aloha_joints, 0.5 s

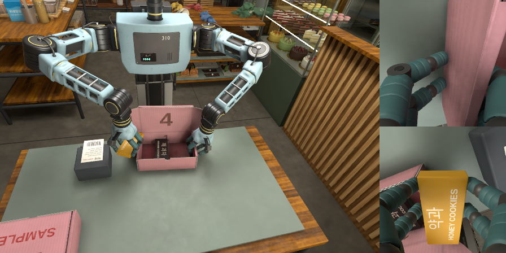R joints 103 41 -113 101 -81 75 -7, 472 -162 127, -3 1 -100, -45 -89 1, 48, tips 19 -32 131, 19 32 131, -19 32 131, -19 -32 131. L joints 95 39 -121 100 -82 52 -39, 454 120 34, -2 -22 -98, -8 -97 22, 5, tips 18 21 130, 19 0 128, -19 -2 129, -19 20 130. Torso joints 720. Base. Camera 1072 -106 776, -71 21 -67, 22 97 7
[1.659, 0.675, -2.111, 1.749, -1.432, 0.900, -0.679, 0.05, 0.018, 0.021, 0.130, 0.019, 0.000, 0.128, -0.019, -0.002, 0.129, -0.019, 0.020, 0.130, 1.797, 0.709, -1.969, 1.755, -1.413, 1.307, -0.114, 0.43, 0.019, -0.032, 0.131, 0.019, 0.032, 0.131, -0.019, 0.032, 0.131, -0.019, -0.032, 0.131, 0.720, 0.000, 0.000, 0.000]

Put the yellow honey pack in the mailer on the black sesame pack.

[1.657, 0.676, -2.111, 1.748, -1.430, 0.900, -0.681, 0.00, 0.018, 0.016, 0.129, 0.019, 0.006, 0.125, -0.019, 0.008, 0.123, -0.019, 0.010, 0.126, 1.696, 0.351, -1.926, 1.573, -1.412, 1.268, -0.265, 0.29, 0.019, -0.022, 0.129, 0.019, 0.016, 0.128, -0.019, 0.016, 0.127, -0.019, -0.015, 0.127, 0.720, 0.000, 0.000, 0.000]
